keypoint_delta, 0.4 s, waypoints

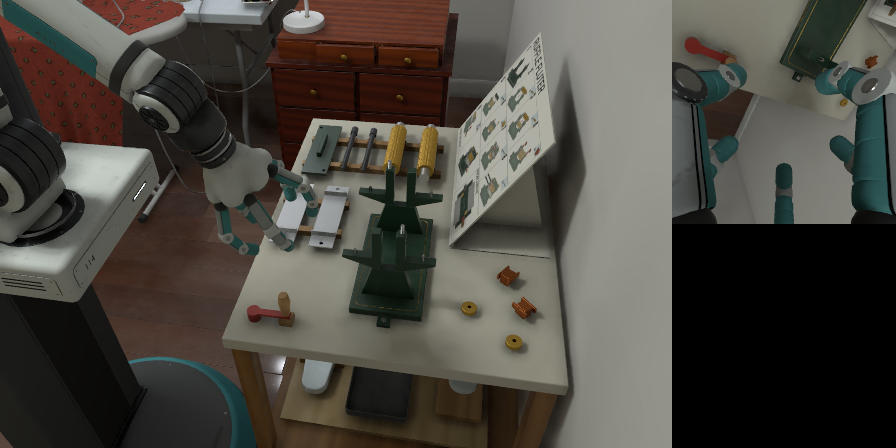R -115 596 672, 43 90 6, 74 -31 -60, 96, tips 0 -61 147, 52 -17 147, 32 44 147, -32 44 147, -51 -17 147. Base. Camera 835, -3 67 74, 100 5 0

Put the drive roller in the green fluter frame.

R522521608529489476476510534t500522496i473508493m484478493r516478493l526508493 B500500500
